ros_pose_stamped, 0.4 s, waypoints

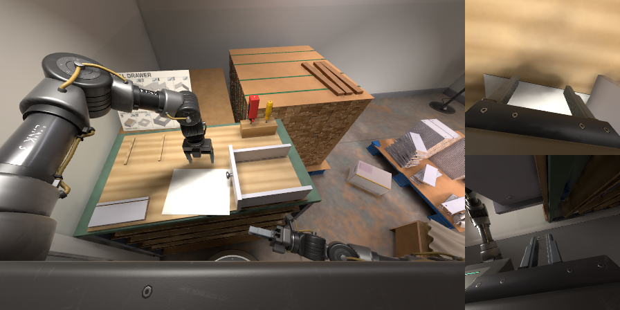R 252 -71 910, 24 97 0, 0 0 -100, 17. L 544 143 939, 0 0 -100, -1 -100 0, 90. Base. Head 0 52. Camera 125 0 1514, 61 0 -79, 0 -100 0
right_pose: {position: {x: 0.2523, y: -0.0711, z: 0.9095}, orientation: {x: -0.702, y: 0.085, z: -0.086, w: 0.702}}
right_gripper: {position: 0.0171}
left_pose: {position: {x: 0.5437, y: 0.1429, z: 0.9392}, orientation: {x: 1.000, y: -0.005, z: 0.001, w: 0.000}}
left_gripper: {position: 0.0898}
base: {forward: 0.0000, left: 0.0000, turn_left: 0.000}
head: {pan: 0.000, tilt: 0.909}

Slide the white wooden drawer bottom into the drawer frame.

right_pose: {position: {x: 0.2525, y: -0.0714, z: 0.9095}, orientation: {x: -0.702, y: 0.085, z: -0.086, w: 0.702}}
left_pose: {position: {x: 0.5407, y: 0.1435, z: 0.9116}, orientation: {x: 1.000, y: 0.001, z: 0.001, w: 0.001}}
